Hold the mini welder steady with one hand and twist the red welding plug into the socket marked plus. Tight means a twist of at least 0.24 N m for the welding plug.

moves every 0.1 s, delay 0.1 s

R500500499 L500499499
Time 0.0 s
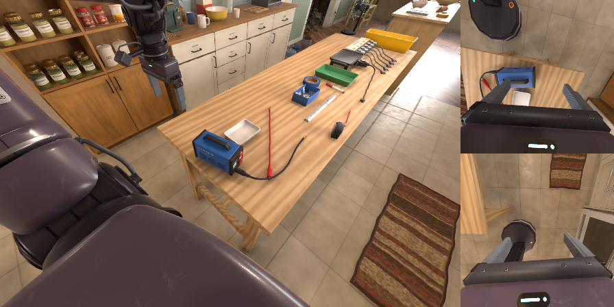C550 R624571257500600500579500438110e596494186 L453578368500600500421500562110e417498301

R500499498
R501499497501500500500
R502498496502499501500
R503497494503499501500
R505496492504499502500
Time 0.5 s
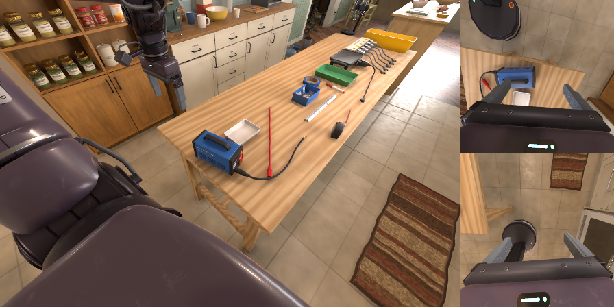C550 R624570257499600502579502439110e596495185 L453578368500600500421500562110e417498301

R506496490504498503500
R506496489506497503500
R507497488507496503500
R507497487508495503500
R507497487509495504500
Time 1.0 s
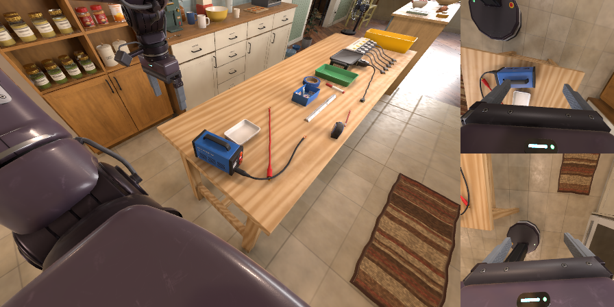C550 R628568251493599514583514445110e598500174 L453578368500600500421500562110e417498301

R506499487510494504500
R504500488512492504500
R503502489513491505500
R501504491514490505500
R499505495516488504500
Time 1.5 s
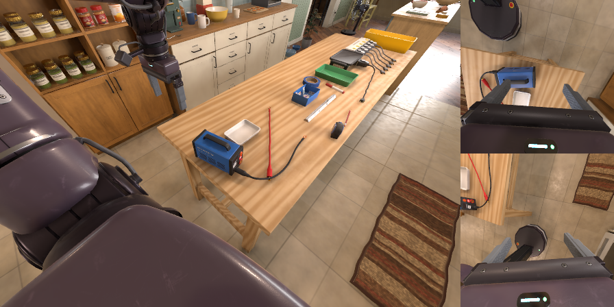C550 R631569246480592534588533465110e600513160 L453578368500600500421500562110e417498301

R496506499517486504500
R493507504519485503500
R489508509520484503500 L499500499
R485508514521481502500e513545497
R482506520523480501500e514546505
